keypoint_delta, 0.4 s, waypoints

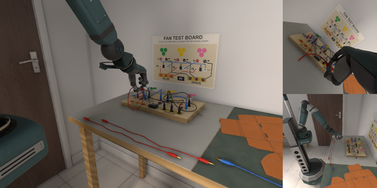R -5 211 701, 17 98 11, 58 -19 79, 0, tips 18 35 106, 19 55 108, 7 45 63. Base. Camera 364, -1 31 95, 100 3 0

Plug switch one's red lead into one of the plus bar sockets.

R482446556473494550471494540t502513492i502487491m500500500 B500500500
